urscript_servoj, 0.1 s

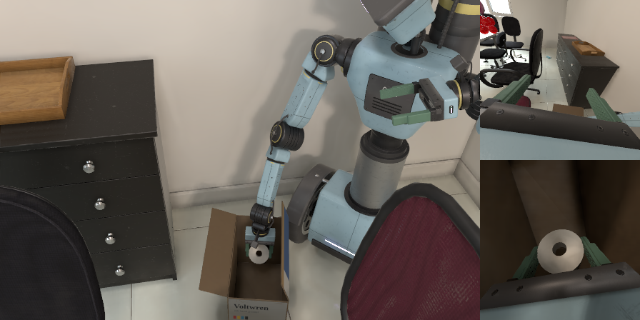R joints 21 15 -53 26 -132 31 -22, 334 -278 166, 10 4 -99, 52 -86 2, 77. L joints 72 40 -25 130 -102 71 19, 396 83 1042, 55 -80 -24, -83 -54 -12, 110. Torso joints 16. Camera 1259 288 1614, -61 -43 -66, -58 82 0
servoj([0.3640, 0.2566, -0.9313, 0.4608, -2.3082, 0.5369, -0.3811]) # right
rq_move(76) # right
servoj([1.2514, 0.7058, -0.4365, 2.2730, -1.7782, 1.2378, 0.3395]) # left
rq_move(0) # left
set_torso([0.016])

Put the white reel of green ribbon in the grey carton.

servoj([0.3909, 0.2104, -0.9154, 0.3484, -2.2549, 0.5074, -0.4723]) # right
rq_move(83) # right
